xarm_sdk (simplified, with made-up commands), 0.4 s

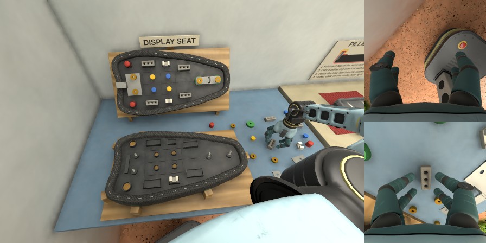R 249 -634 825, 0 0 -100, -93 -37 0, 37, tips 18 -27 131, 19 26 131, -19 26 131, -19 -26 131. L 63 318 485, 0 0 -100, 48 -88 0, 112, tips 19 66 131, 19 -66 131, -19 -66 131, -19 66 131. Base. Head -29 50. Camera 118 -39 1452, 56 -31 -77, -48 -88 0
right.set_servo_cartesian([248.5, -634.4, 825.4, -179.8, 0.2, -68.3])
right.set_gripper_position(280)
right.move_thumb(18.5, -26.6, 130.9)
right.move_index(18.6, 26.4, 131.0)
right.move_middle(-18.6, 26.3, 131.2)
right.move_ring(-18.6, -26.3, 131.0)
left.set_servo_cartesian([63.2, 317.7, 485.4, -180.0, 0.0, 28.6])
left.set_gripper_position(850)
left.move_thumb(18.6, 66.1, 131.0)
left.move_index(18.6, -66.1, 131.1)
left.move_middle(-18.6, -66.1, 131.1)
left.move_ring(-18.6, 66.1, 131.0)
base.move(0.0, 0.0, 0.0)
head.move(-28.7, 50.0)

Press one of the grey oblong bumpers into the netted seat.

right.set_servo_cartesian([248.9, -634.7, 800.9, -179.8, 0.2, -68.1])
right.set_gripper_position(221)
right.move_thumb(18.5, -20.6, 130.9)
right.move_index(18.6, 20.4, 131.0)
right.move_middle(-18.6, 20.3, 131.2)
right.move_ring(-18.6, -20.3, 131.0)
left.set_servo_cartesian([63.2, 317.9, 485.2, -179.9, 0.0, 28.5])
base.move(0.0, -0.1, 0.0)
